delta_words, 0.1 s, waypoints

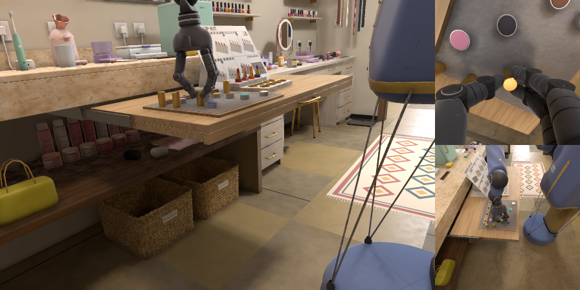R -63 117 887, 5 100 -1, 97 -5 -23, 8, tips 0 -16 176, 15 13 178, -15 15 178. Base. Camera 987, -2 31 95, 100 7 0

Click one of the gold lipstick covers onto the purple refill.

R right 0 close 8t500517492i500488495m500486494 B500500500
